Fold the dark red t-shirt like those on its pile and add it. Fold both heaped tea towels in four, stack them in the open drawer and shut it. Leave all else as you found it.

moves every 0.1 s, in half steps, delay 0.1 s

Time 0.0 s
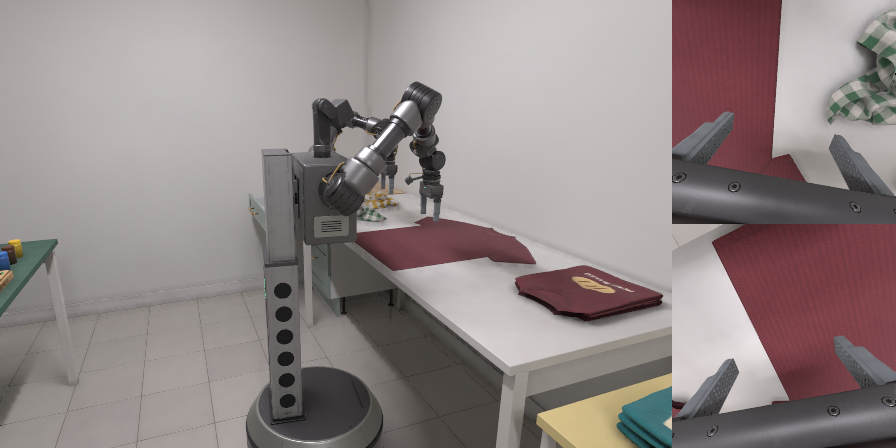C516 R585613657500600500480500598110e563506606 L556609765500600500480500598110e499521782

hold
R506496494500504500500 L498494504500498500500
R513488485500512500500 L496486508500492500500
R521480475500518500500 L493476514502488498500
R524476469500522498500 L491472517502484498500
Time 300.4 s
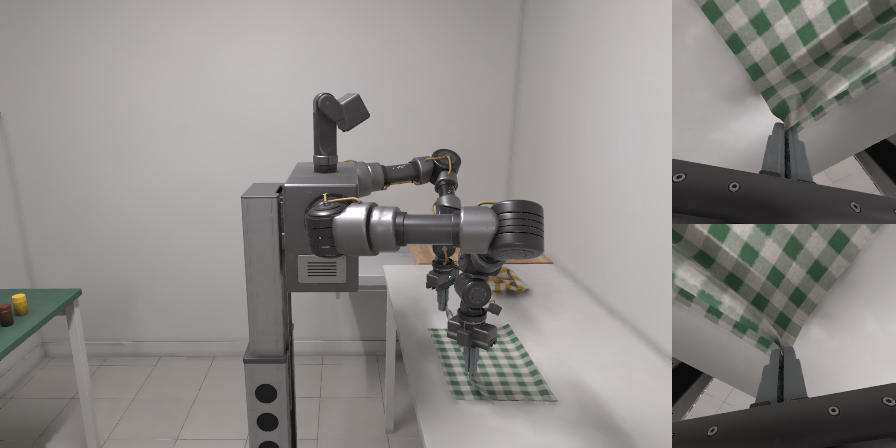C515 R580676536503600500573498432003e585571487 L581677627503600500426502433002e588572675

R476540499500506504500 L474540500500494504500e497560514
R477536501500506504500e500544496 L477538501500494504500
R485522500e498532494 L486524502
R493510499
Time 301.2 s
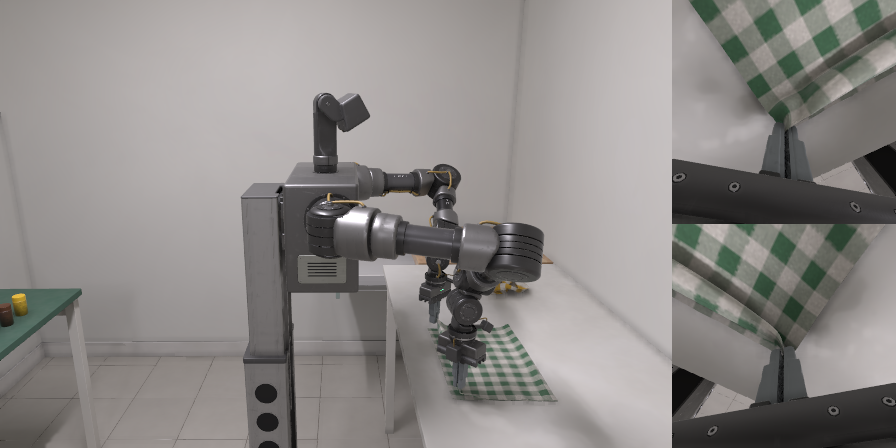C515 R575685535500600500570500428003e585580486 L575685627500600500429499430002e588581677

R500502500503502492500 L498504501497500493500
R499506498506502484500 L496506500494498485500
R495510498510502478500 L492506501491496480500
R496510500511502476500e485538470 L492506501490496476500
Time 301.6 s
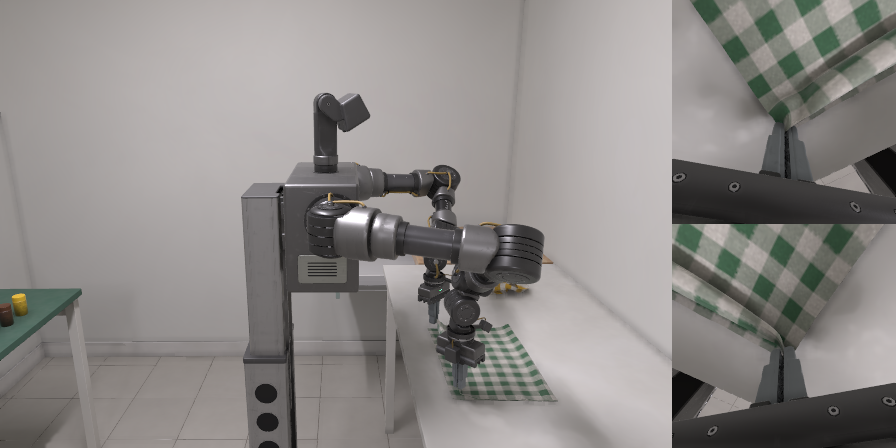C515 R575685535507600503569497428003e584582484 L575686627506600497429502429002e587583679

R496510500512504473500e479552461 L492510501487496475500
R497510499512504473500e477552462 L494510501487496475500
R497512499512504473500e475552463 L494510501487496475500e476550536
R497512499512502473500e474550463 L494508501490498476500e469562544
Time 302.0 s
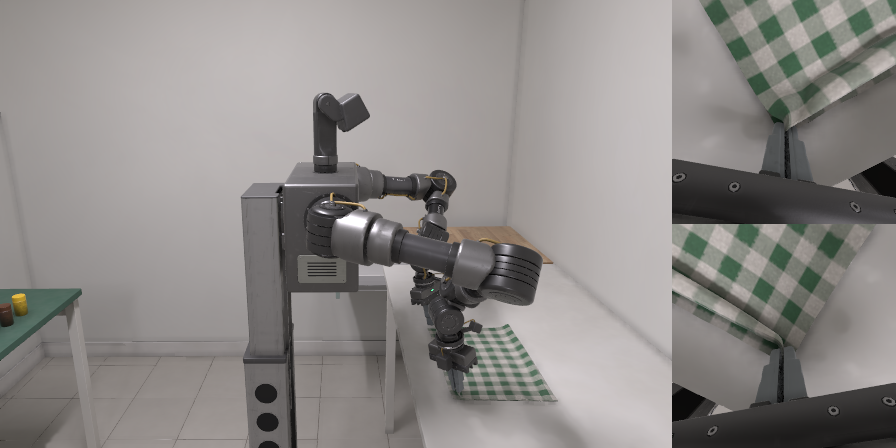C515 R574687535525596511566491426003e580592477 L574688627523597489432508427002e584591684

R496510500511502476500e467550460 L492508501489498479500e463560546
R497506499508502479500e464546457 L494506501490498481500e467548540
R499504498505502487500 L496504502494498487500
hold
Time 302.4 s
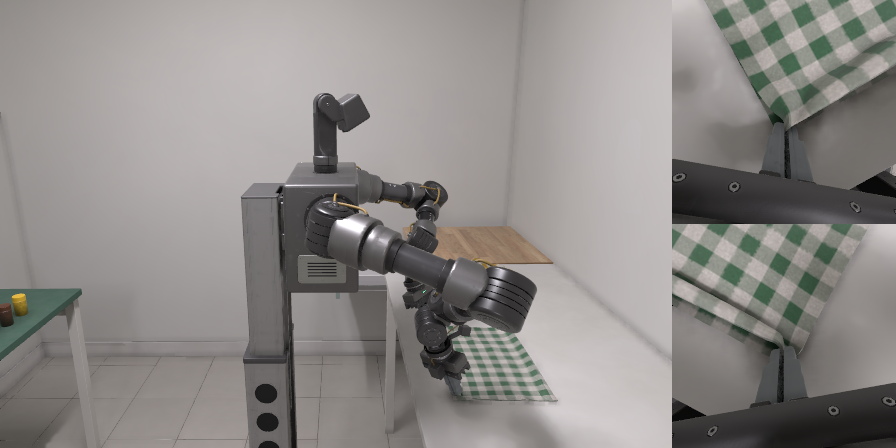C515 R574689535540590517564486424003e574600469 L572689628536592483434512425002e578600692

hold
hold
hold
hold
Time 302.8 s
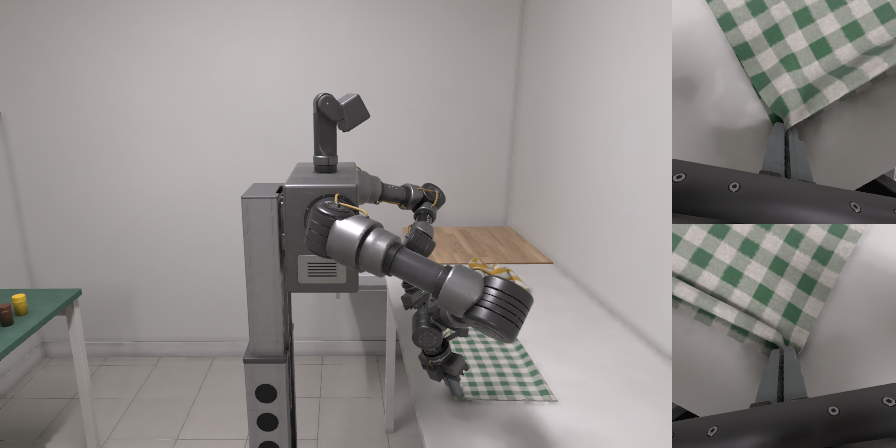C515 R574689535541590517563486424003e573601469 L573690628537591482435512425002e578600692

hold
hold
R494500496 L500502500
R489500496500500500511 L500506500500500500512
